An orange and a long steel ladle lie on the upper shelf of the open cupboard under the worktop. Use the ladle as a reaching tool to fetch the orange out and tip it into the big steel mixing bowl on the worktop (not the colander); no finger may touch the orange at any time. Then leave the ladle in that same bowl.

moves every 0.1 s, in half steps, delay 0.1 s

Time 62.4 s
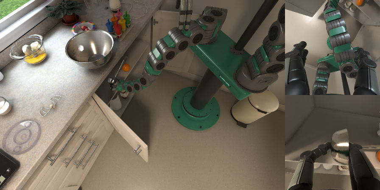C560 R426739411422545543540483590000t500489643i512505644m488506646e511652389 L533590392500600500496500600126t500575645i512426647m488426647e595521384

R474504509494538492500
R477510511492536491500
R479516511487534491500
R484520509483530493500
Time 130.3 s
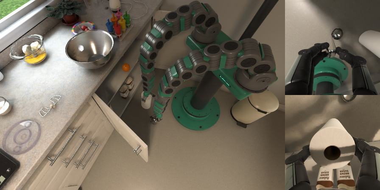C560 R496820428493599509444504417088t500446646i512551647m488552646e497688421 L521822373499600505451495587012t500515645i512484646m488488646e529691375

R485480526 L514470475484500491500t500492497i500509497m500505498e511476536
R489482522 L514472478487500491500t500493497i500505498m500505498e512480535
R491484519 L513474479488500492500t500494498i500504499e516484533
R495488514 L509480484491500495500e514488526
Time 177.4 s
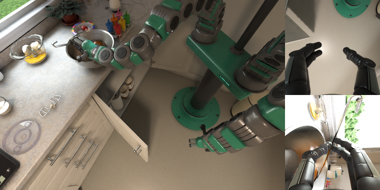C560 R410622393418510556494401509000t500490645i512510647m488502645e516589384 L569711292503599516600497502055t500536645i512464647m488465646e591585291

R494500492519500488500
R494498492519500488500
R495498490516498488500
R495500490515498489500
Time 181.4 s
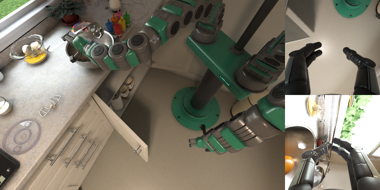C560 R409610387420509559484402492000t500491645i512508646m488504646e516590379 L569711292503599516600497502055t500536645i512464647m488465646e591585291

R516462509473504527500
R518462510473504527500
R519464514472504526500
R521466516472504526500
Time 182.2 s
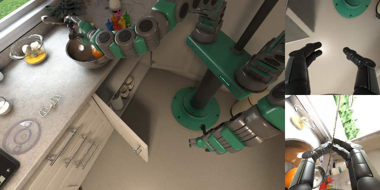C560 R417596393420503560522409534000t500491645i512508646m488504646e522578384 L569711292503599516600497502055t500536645i512464647m488465646e591585291

R528482522468506527500
R530484521466504529500i500480490
R531486522466504529500
R533490524466504529500e523476510
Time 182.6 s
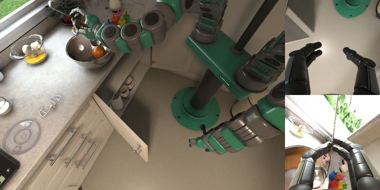C560 R423592397421501562541426553000t500491645i512507645m488504646e526572388 L569711292503599516600497502055t500536645i512464647m488465646e591585291

R534496525466506529500e522478509
R536500526466506529500
R534502528466506529500
R537504525465504528500i500482491m500488495 L500500500
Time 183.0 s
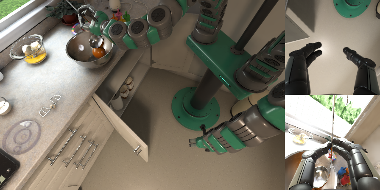C560 R431592403423500564557454568000t500491645i512507645m488505646e532566392 L569711292503599516600497502055t500536645i512464647m488465646e591585291

R536510526465504528500
R536516526465504528500
R535518523465504530500
R535524523465504530500i500484491m500486493
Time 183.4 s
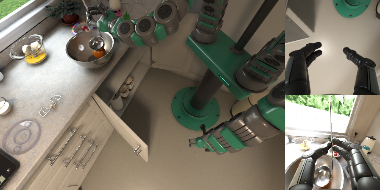C560 R438594408424500565564481575000t500491645i512506645m488506647e535564395 L569711292503599516600497502055t500536645i512464647m488465646e591585291

R535528523463504529500
R535532523465504528500
R534538525465504528500
R531540525468502527500
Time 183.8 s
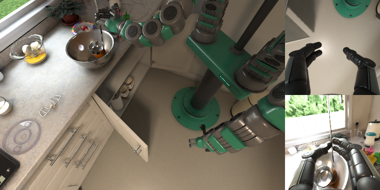C560 R445600413425501566565513575000t500491645i512506645m488506647e539563398 L569711292503599516600497502055t500536645i512464647m488465646e591585291

R527538521470502524500
R519530514478502518500i500485493m500484492
R512520508485502511500
R506510505
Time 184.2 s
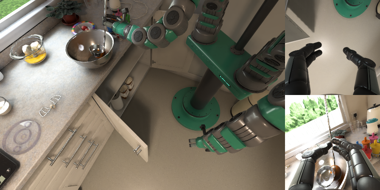C560 R450607417425501566562536570000t500491645i512505645m488507647e540564399 L569711292503599516600497502055t500536645i512464647m488465646e591585291

R501504501496502502500
hold
R500500500
hold
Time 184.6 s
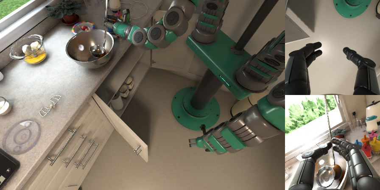C560 R450608417426502567562539568000t500491645i512505645m488506647e540565399 L569711292503599516600497502055t500536645i512464647m488465646e591585291

hold
R500498500500498500500
R501500499499496499500
R507506495497496500500i500486493m500483492
R511512494496498502500
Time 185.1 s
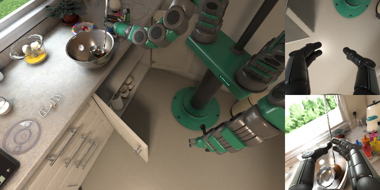C560 R451608417425502566561539569000t500491645i512505645m488507647e540564400 L569711292503599516600497502055t500536645i512464647m488465646e591585291

R511520497496498502500
R509528502493496502500
R506534508492496503500
R503534511493498505500
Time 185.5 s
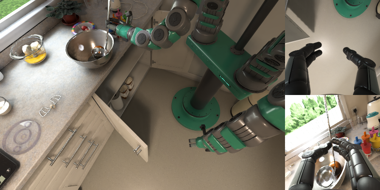C560 R453612416423504564559542569000t500491645i512505645m488506647e541565400 L569711292503599516600497502055t500536645i512464647m488465646e591585291

R501532511493500505500
R498532514492500506500e494514498
R498532517492500506500
R498530517493500505500
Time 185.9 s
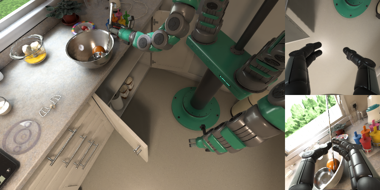C560 R453619419422504563557547568000t500491645i512506645m488506646e540568400 L569711292503599516600497502055t500536645i512464647m488465646e591585291

R499522513495500503500
R499514510496500502500
R499508504
hold
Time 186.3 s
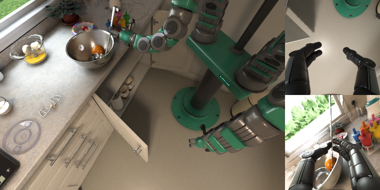C560 R453624422422504562555551566000t500491645i512506646m488506646e538570401 L569711292503599516600497502055t500536645i512464647m488465646e591585291

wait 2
Rt500511495i500492497m500491496
Rt500499500i500499500m500499500
Ri500501500m500501500
Rt500499500i500502500m500502500
Rt500499499i500502499m500502499
Rt500498499i500503499m500503499
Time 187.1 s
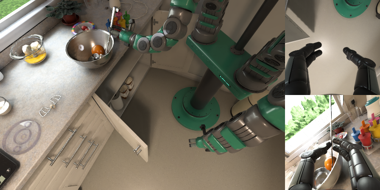C560 R453624422422505562555551566002t500488646i512508646m488507647e538571401 L569711292503599516600497502055t500536645i512464647m488465646e591585291

Rt500491500i500509500m500511500
Rt500486500i500514500m500516500
Rt500484501i500517501m500518501
Rt500490500
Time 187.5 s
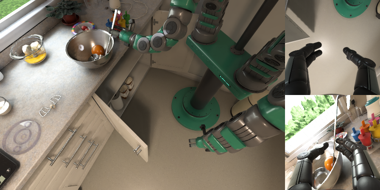C560 R452624422422505562555551566022t500479645i512518646m488518646e538571401 L569711292503599516600497502055t500536645i512464647m488465646e591585291

hold
hold
R507500495
R516498488
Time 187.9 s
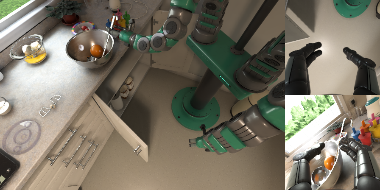C560 R453624422422505562555551566039t500471645i512527646m488528647e538571401 L569711292503599516600497502055t500536645i512464647m488465646e591585291

R531496474
R549494460
R565490448
R576482439
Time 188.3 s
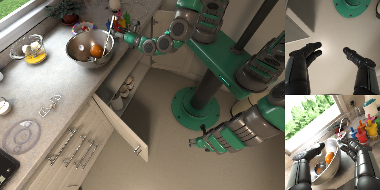C560 R460623416422505562555551566039t500471645i512527646m488528647e542570398 L569711292503599516600497502055t500536645i512464647m488465646e591585291

R580476437e575486452
R580470437e585484447
R568470445e577488456
R551476457e562492467
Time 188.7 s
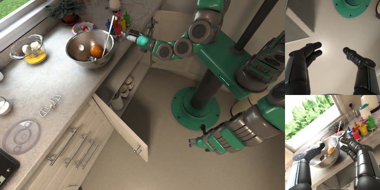C560 R476618403422505562555551566039t500471645i512528646m488528647e557567390 L569711292503599516600496502055t500536645i512464647m488465646e591585291

R530486476e541496478
R513494488
hold
hold
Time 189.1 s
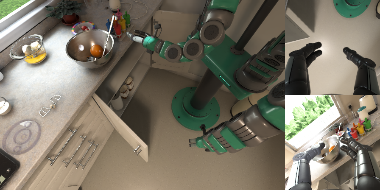C560 R482616398422505562555551566039t500471645i512528646m488528647e566565385 L569711292503599516600497502055t500536645i512464647m488465646e591585291

hold
hold
hold
hold
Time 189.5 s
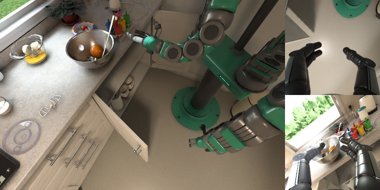C560 R482616398422505562555551566039t500471645i512528646m488528647e566565385 L569711292503599516600497502055t500536645i512464647m488465646e591585291

hold
hold
hold
hold
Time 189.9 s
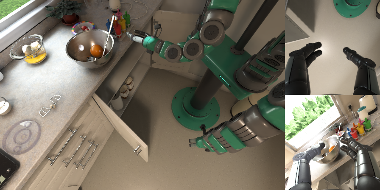C560 R482616398422505562555551566039t500471645i512528646m488528647e566565385 L569711292503599516600497502055t500536645i512464647m488465646e591585291

done
